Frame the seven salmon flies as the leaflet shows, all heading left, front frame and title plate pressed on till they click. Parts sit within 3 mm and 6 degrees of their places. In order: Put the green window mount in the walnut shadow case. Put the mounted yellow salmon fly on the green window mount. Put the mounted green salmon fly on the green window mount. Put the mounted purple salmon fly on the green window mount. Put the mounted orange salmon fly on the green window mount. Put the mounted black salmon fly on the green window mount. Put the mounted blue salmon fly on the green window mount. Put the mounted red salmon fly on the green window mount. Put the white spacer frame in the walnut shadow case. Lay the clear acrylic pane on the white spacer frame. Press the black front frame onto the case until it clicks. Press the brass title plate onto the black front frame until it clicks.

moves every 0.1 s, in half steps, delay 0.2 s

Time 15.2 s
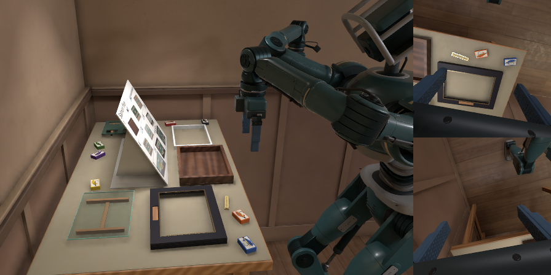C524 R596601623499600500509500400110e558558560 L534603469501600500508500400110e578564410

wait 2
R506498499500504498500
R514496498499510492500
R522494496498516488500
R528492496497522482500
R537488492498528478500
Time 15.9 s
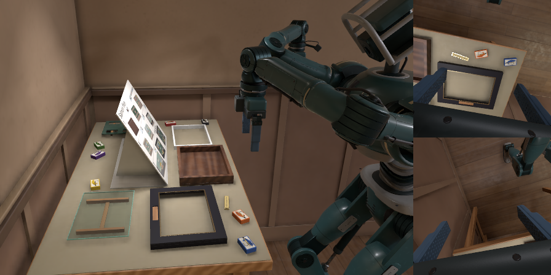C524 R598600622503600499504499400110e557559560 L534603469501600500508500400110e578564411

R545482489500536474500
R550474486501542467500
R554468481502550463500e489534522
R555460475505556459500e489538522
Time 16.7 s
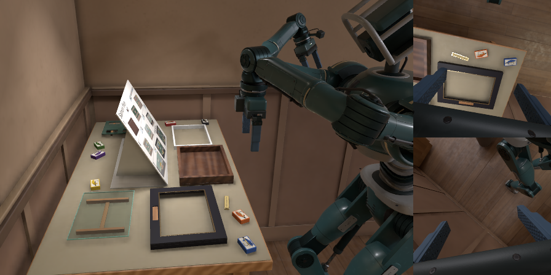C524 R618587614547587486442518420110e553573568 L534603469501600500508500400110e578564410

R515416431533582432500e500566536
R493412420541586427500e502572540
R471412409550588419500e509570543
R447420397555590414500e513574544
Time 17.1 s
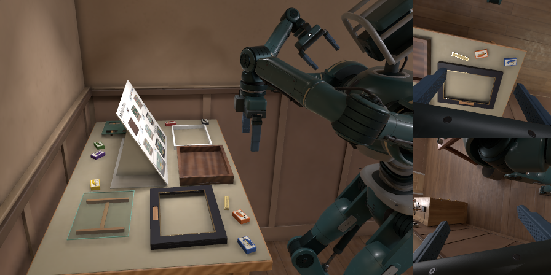C524 R623570600569564467428563471110e552586575 L534603469501600500508500400110e578563410

R423432387561588413500e520568549
R403454378563584417500e524560549
R396478373560576434500
R411500379547558464500e517516540
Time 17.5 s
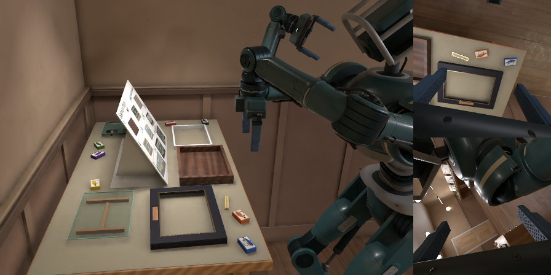C524 R610554578571539441484590540110e555601585 L534603469501600500508500400110e578564411

R439514388532536497500e510490535
R466522400518514525500e505468530
R485526409511496545500e500454524
R499532419505482556500e499446518
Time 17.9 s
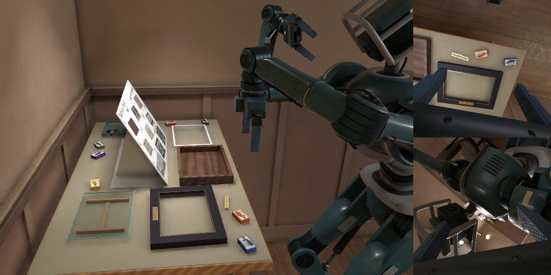C524 R593555552555547431520573566110e558605593 L534603469501600500508500400110e578564410

R502540427503474558500e503442520
R500548435505468558500e506442521
R495556446507464556500e505446519
R491558455509462553500e509446521
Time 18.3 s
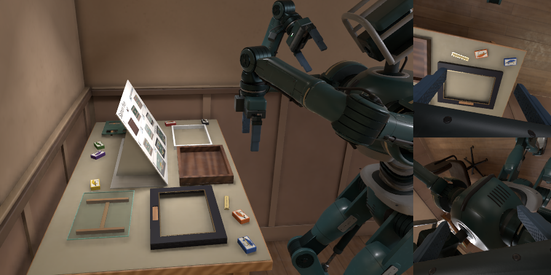C524 R592563536541570442482569570110e558595597 L534603469501600500508500400110e578563410

R488560465510460549500e511448520
R486564476511458545500e513454520
R483562483511458541500e516456522
R480562491512458537500e517456517
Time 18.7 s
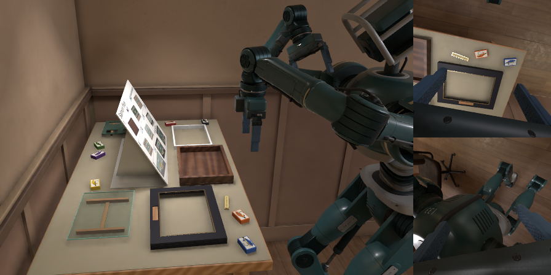C524 R590577527527587458440549563110e560583601 L534603469501600500508500400110e578564411

R478558500513460532500e517460516
R477558508513460528500e519466517
R478554512514462524500e519466517
R478550516514464522500e519470515
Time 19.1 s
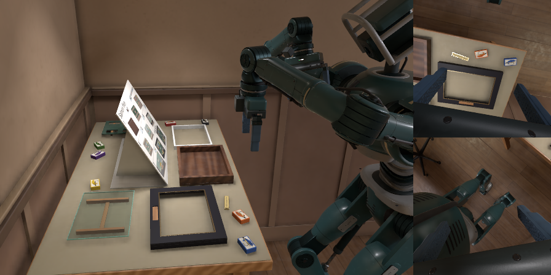C524 R585590526515595473414525544110e563575605 L534603469501600500508500400110e578564411

R481546517513466518500e517476516
R481540521512468514500e516478514
R483536521512470512500e516478514
R485532521512474510500e514482512
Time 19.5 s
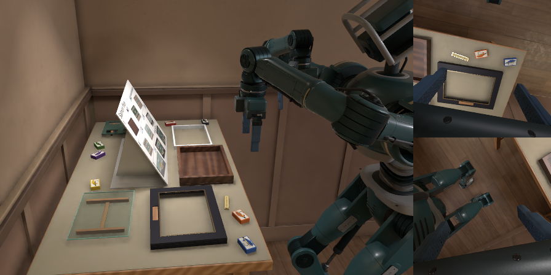C524 R581601529506599486403509521110e567569608 L534603469501600500508500400110e578564410

R487528520509478507500e514486510
R489524520509480505500e512488510
R493520517507482505500e511488506
R494516513507486503500e509490505
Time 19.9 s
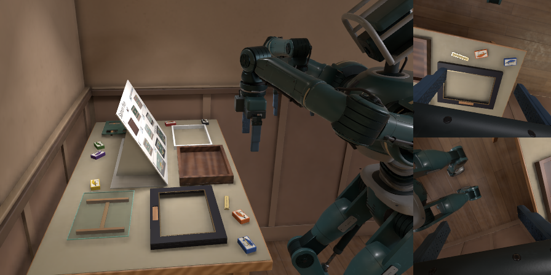C524 R578607534502600495400502502110e570565611 L534603469501600500508500400110e578564410

R496512511505490503500e507494503
R495508507502494502500e505496503
R499504504502496500500
hold
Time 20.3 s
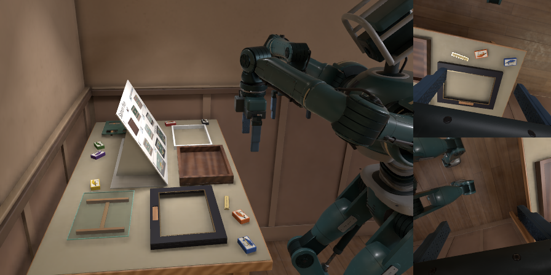C524 R576611537500600499400500492110e572563612 L534603469501600500508500400110e578564410

R500500500
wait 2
B501500500
B506497500
B515492501
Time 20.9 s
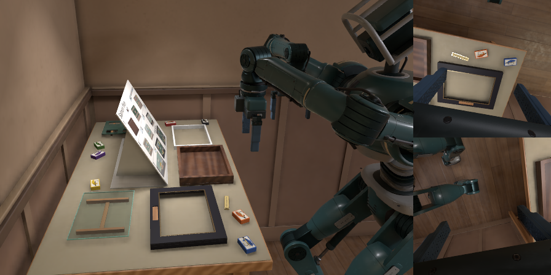C524 R576611537500600500400500491110e572563612 L534603469501600500508500400110e578564410

B525487501
B534482502
B542478502
B549475502
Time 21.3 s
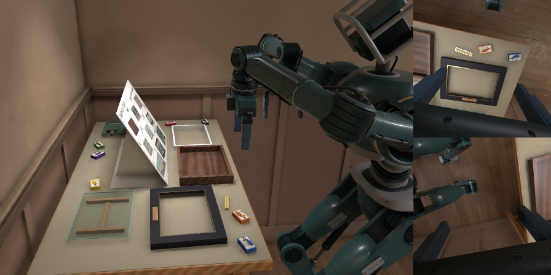C524 R568611540500600500400500491110e566563615 L526603472501600500508500400110e572564413

B554473502
B558471503
B559470503
B560470503
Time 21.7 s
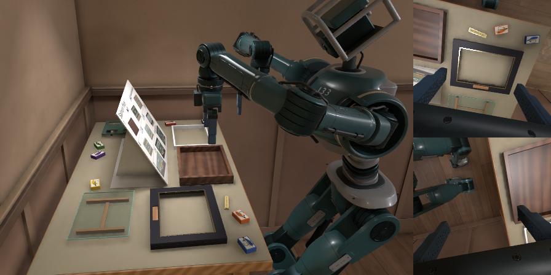C524 R542611550500600500400500490110e537563625 L500603482501600500509500400110e545564424

B557471503
B554473503
B548475502
B541479502
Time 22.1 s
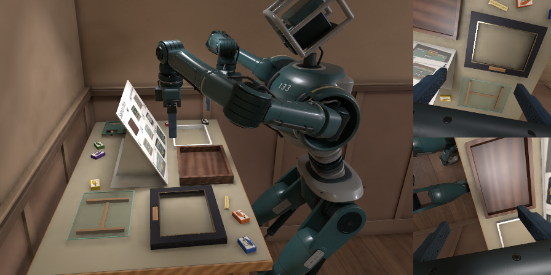C524 R518611559501600500401501489110e516563633 L477603490501600500510500400110e525564431

B534483502
B525487501
B515492501
hold
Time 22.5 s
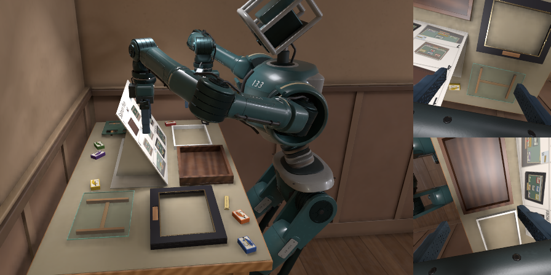C524 R500611565501600500401501489110e496563640 L459603496501600500510500401110e506564438

hold
hold
hold
hold
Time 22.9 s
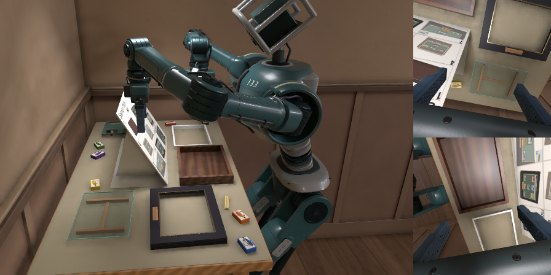C524 R498611566500600500401500489110e492563641 L457603497501600500511500401110e503564440

hold
R498500502
R486496514498504500500
R471494533498510500500
R454498556505518503500
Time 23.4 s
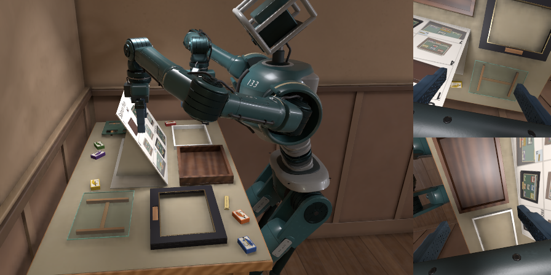C524 R498611566500600500401500489110e492563641 L457603497501600500511500401110e503564440

R439502575511524504500
R433500584514526502500
R433494586516528499500
R433492586516530497500e526504524
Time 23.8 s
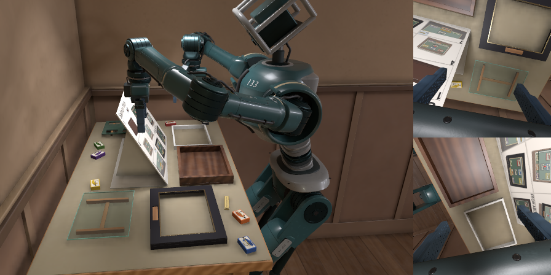C524 R489610577499600503400499501110e498567650 L457603497501600500511500401110e503564440

R433490584512532496500e521506519
R432490582507532493500e521500517
R432492580501530492500e518498513
R432494578497528492500e514500510
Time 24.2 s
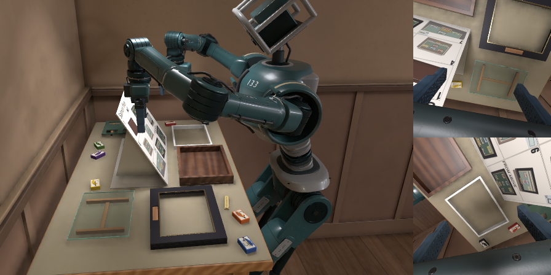C524 R474609595503599513403500523110e503570656 L457603497501600500511500401110e503564440

R431500576495524495500
R429506574493520497500
R427512573489514498500
R424520571488504500500
